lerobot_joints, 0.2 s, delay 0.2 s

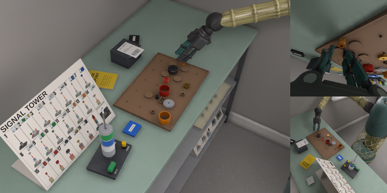R joints 131 59 37 99 -60 -36 -19, 835 -380 66, 46 39 -80, -64 77 0, 34. Torso joints 518. Base. Camera 307 757 1122, 37 -57 -74, -84 -54 0
{"j1.pos": 130.7, "j2.pos": 58.9, "j3.pos": 37.5, "j4.pos": 99.3, "j5.pos": -60.1, "j6.pos": -35.9, "j7.pos": -19.4, "grip.pos": 30, "t1.pos": 518.0, "forward.pos": 0.0, "left.pos": 0.0, "turn_left.pos": 0.0}

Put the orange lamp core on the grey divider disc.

{"j1.pos": 129.5, "j2.pos": 59.0, "j3.pos": 37.0, "j4.pos": 99.6, "j5.pos": -60.4, "j6.pos": -33.9, "j7.pos": -19.8, "grip.pos": 30, "t1.pos": 518.1, "forward.pos": 0.0, "left.pos": 0.1, "turn_left.pos": 0.0}
